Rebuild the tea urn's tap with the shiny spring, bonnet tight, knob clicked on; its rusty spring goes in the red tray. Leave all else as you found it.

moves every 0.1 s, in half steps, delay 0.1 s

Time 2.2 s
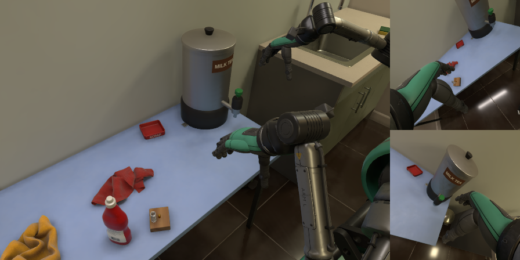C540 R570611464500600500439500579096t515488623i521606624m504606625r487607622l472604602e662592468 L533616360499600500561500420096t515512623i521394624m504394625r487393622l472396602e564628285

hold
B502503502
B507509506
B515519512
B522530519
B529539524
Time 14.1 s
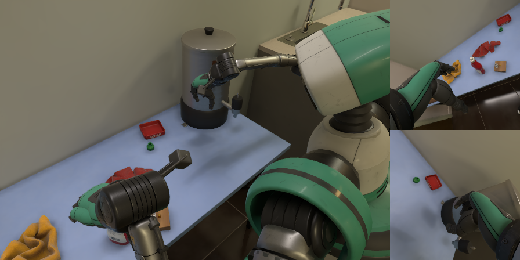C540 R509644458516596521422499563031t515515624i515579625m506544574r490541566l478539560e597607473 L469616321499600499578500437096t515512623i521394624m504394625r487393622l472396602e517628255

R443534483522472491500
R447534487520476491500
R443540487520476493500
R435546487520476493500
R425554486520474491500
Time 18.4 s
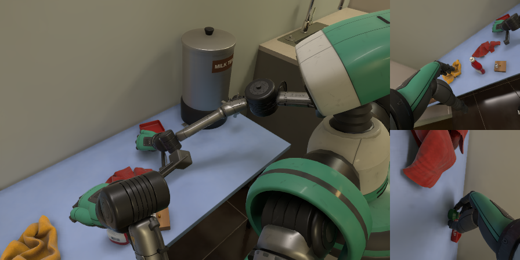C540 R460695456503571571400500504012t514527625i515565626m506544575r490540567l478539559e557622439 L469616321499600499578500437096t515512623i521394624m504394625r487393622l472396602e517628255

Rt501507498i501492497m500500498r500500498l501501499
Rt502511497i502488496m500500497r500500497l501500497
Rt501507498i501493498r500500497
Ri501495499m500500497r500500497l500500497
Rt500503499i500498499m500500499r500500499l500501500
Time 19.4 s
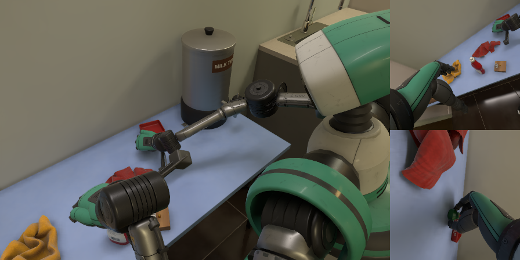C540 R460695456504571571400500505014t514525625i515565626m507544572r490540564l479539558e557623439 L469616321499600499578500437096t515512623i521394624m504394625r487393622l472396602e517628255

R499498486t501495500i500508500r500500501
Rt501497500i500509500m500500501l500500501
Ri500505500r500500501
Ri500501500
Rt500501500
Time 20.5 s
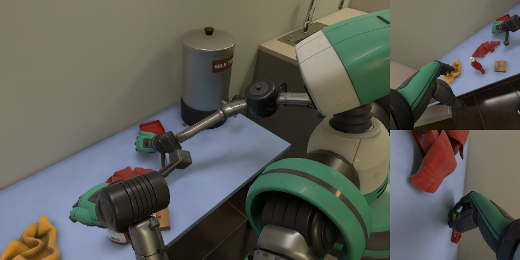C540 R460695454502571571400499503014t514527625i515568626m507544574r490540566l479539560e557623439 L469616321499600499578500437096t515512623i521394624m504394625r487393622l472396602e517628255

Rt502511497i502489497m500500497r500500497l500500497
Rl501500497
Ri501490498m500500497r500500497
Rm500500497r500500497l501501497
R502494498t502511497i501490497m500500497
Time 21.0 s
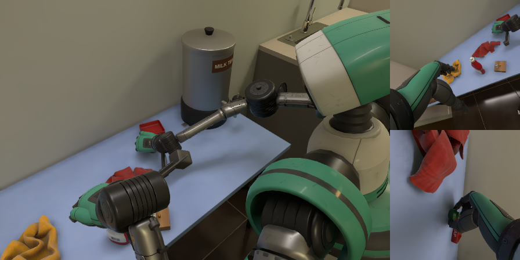C540 R460695454502571571400499503012t515528625i515567625m507544570r490540562l479539556e557623439 L469616321499600499578500437096t515512623i521394624m504394625r487393622l472396602e517628255

R504484498i501489497m500500497r500500497
R508470494t501511497m500500497r500500497l500500498
R517454487m500500497l500500498
R525450481m500500497r500501498l500500498
R531462480498500500500m500500497r499501498l500501498
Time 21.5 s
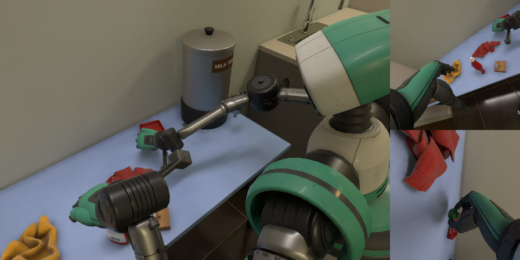C540 R463687451502571571400499503012t516528624i515567625m507544565r491540558l479540553e559618445 L469616321499600499578500437096t515512623i521394624m504394625r487393622l472396602e517628255

R527480487492502500500
R518490493482504503500
R510494497474506505500m500501499r500502499l500501499
R510494499470506508500
R514496497468508508500
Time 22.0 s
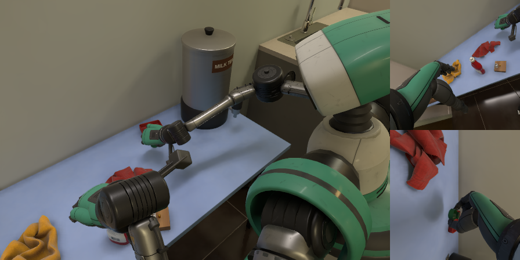C540 R467685449501581559400497507012t516528624i515567625m507545563r490542556l478542551e564615452 L469616321499600499578500437096t515512623i521394624m504394625r487393622l472396602e517628255

R520496493470506508500
R526498491470506508500
R532496490468508510500
R535496488464508510500
R537496486462508510500
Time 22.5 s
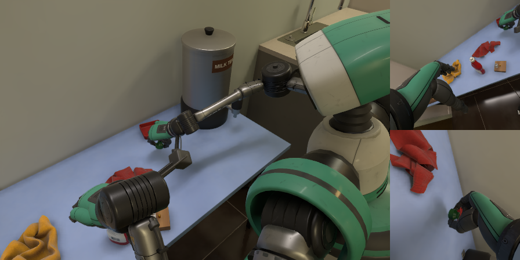C540 R474684446498594534401492515012t516528624i515567625m507545562r490543556l478542551e574616460 L469616321499600499578500437096t515512623i521394624m504394625r487393622l472396602e517628255

R537496486462508510500t499511497
R537496486462508510500
R537498488464508510500
R537498488464508510500
R537498488464508510500
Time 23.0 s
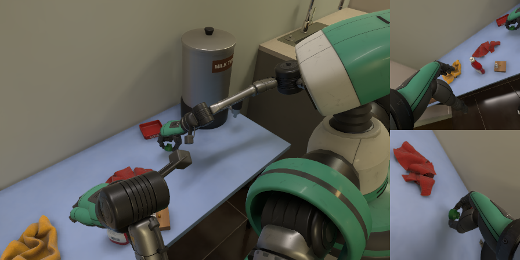C540 R483684441491599504404490524012t514528624i515567625m507545562r490543556l478542551e588619467 L469616321499600499578500437096t515512623i521394624m504394625r487393622l472396602e517628255

R537496488462508510500
R537500486462508510500
R537500486462508510500
R537500486464508510500
R537500488464508510500
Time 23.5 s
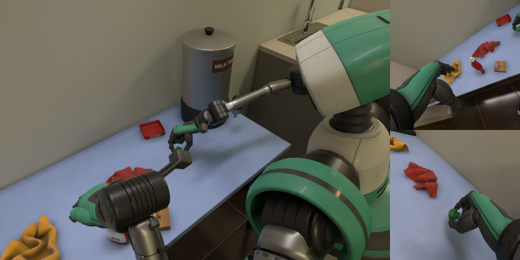C540 R492683437481595474407491534012t514528624i515567625m507545562r490543556l478542551e602622471 L469616321499600499578500437096t515512623i521394624m504394625r487393622l472396602e517628255

R537502486464506508500
R537502488464506510500
R531500488466506510500t502511497
R524502493470506508500
R516502495472506507500
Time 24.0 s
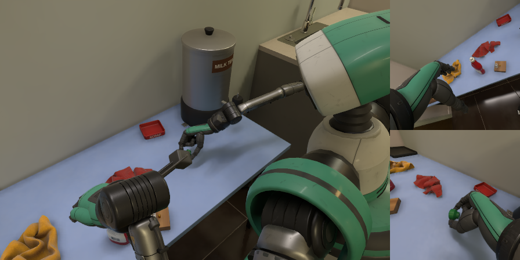C540 R500683433473582449409496542012t514528624i515567625m507545562r490543556l478542551e614625472 L469616321499600499578500437096t515512623i521394624m504394625r487393622l472396602e517628255

R512504497470506508500
R514506497474506507500
R518506493482504505500
R521518489490502503500
R519532487
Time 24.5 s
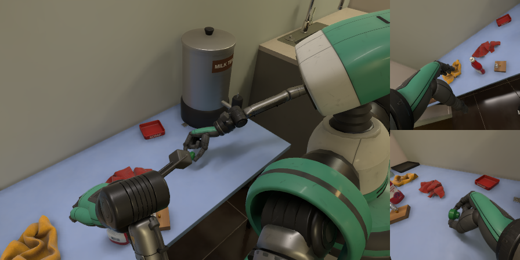C540 R503685431467570436411499546012t515528624i515567625m507545562r490543556l478542551e619626471 L469616321499600499578500437096t515512623i521394624m504394625r487393622l472396602e517628255

R516540491
R508536498
R502522500
R500510500
hold
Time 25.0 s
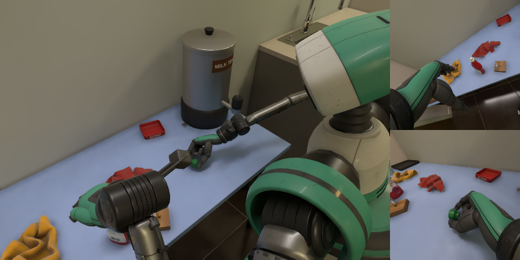C540 R505692430467569436411500546012t515528624i515567625m507545562r490543556l478542551e620630470 L469616321499600499578500437096t515512623i521394624m504394625r487393622l472396602e517628255

hold
R500500500
R500504500
R500510500
R500512500
R500512500
R500510500
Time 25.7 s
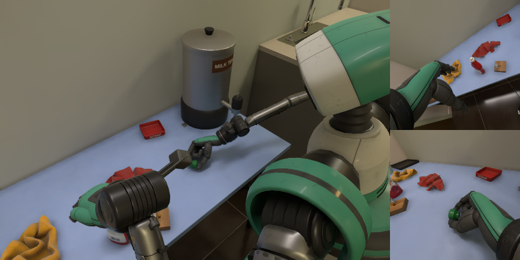C540 R505694430467569436411500546012t515528624i515567625m507545562r490543556l478542551e619631470 L469616321499600499578500437096t515512623i521394624m504394625r487393622l472396602e517628255

R502512500
R500512500
R500498500t499508498i501492498
hold
hold
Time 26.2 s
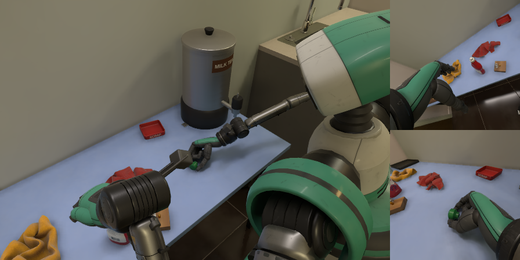C540 R505695430467569436411499546013t515528624i515567625m507545562r490543556l478542551e619631470 L469616321499600499578500437096t515512623i521394624m504394625r487393622l472396602e517628255

Ri502491498
hold
hold
R502500500500502500500t500505499i500494499
Rt500501500i500499500
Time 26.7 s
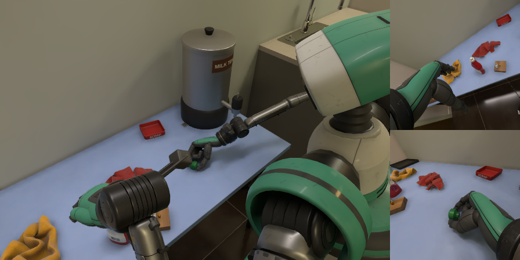C540 R505695430467569436411500546013t515528624i516567625m507545562r490543556l478542551e620632469 L469616321499600499578500437096t515512623i521394624m504394625r487393622l472396602e517628255

Rt500499500i500501500
Rt500498500i500501500
Rt500498500i500502500
Rt500497500i500502500
R498498500506500496500t499496500i500503500
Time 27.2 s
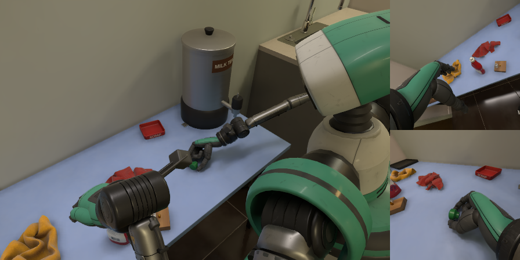C540 R505695430466569436412500547016t515526624i515570625m507545562r490543556l478542551e620632469 L469616321499600499578500437096t515512623i521394624m504394625r487393622l472396602e517628255

R498496498514498491500t499495500i500502500
R498494496523498487500i500501500
R498494494529498484500m500499502r500499502l500499501
R496494492533500484500t500499500m500499505r500500503l500498504
R496494492535500482500m500498507r500499503l500499503
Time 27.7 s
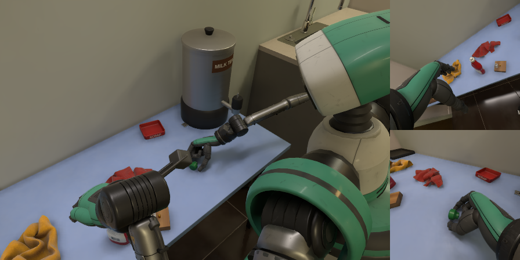C540 R505695430474582449411500546022t514521624i515572625m507544563r490542557l478541551e617633469 L469616321499600499578500437096t515512623i521394624m504394625r487393622l472396602e517628255

R496494494535500482500m499499507r500498507l501499506
R498494494535500480500m499500506
R498494492535500480500i500501500m500501504
R498494492537500480500m500500502r500500502l500500502
R496498494537500482500m500500502r500500502
